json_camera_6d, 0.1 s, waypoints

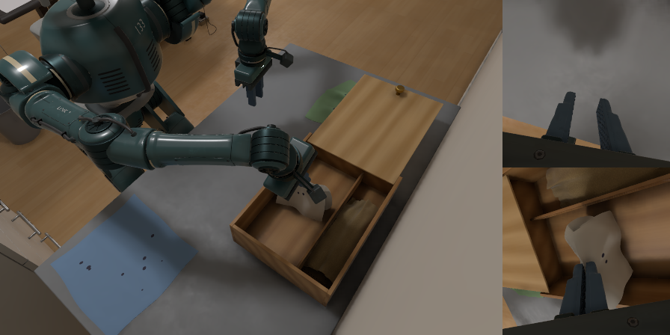R 114 28 724, 40 27 88, -53 85 -2, 2. L 12 -191 903, 6 58 81, -49 72 -49, 28. Base. Camera 739, -6 -59 -80
{"right": {"position": [0.114, 0.028, 0.724], "rotation": [0.751, 0.451, -0.482, -0.525, 0.851, -0.022], "gripper": 0.002}, "left": {"position": [0.012, -0.191, 0.903], "rotation": [0.868, 0.370, -0.331, -0.493, 0.722, -0.485], "gripper": 0.028}, "base": [0.000, 0.000, 0.000]}

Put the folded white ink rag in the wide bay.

{"right": {"position": [0.102, 0.044, 0.718], "rotation": [0.752, 0.451, -0.481, -0.535, 0.844, -0.046], "gripper": 0.000}, "left": {"position": [0.012, -0.191, 0.903], "rotation": [0.872, 0.365, -0.327, -0.486, 0.725, -0.487], "gripper": 0.028}, "base": [0.000, 0.000, 0.000]}
